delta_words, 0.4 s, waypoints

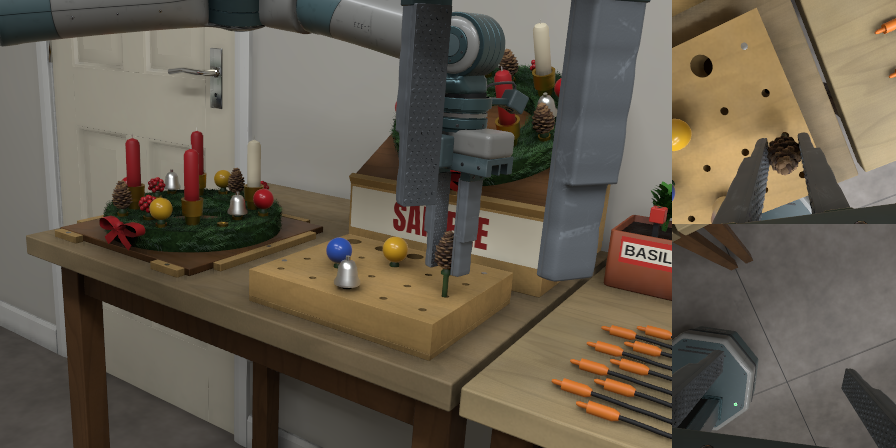R 81 90 361, 0 100 0, 38 0 -92, 128. L 149 266 818, 0 100 0, 63 0 -78, 31. Base. Camera 358, 1 26 96, 100 -4 0

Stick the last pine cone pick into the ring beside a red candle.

R right 0 L left 99 up 63 away 88 cw 2 close 30 B500500500
